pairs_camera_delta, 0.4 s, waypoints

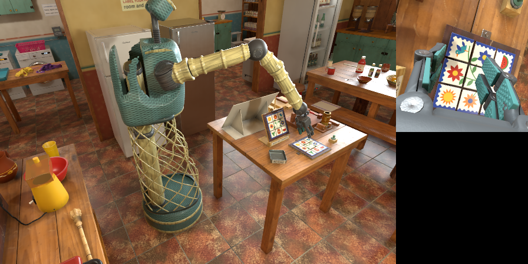R 741 5 1635, 44 67 60, 51 37 -78, 60. Base. Camera 1001, -5 -85 -53

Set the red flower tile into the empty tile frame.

position x=+19 y=-26 z=-59 rotation rx=+3.0 ry=-0.9 rz=+1.2 grip=+42
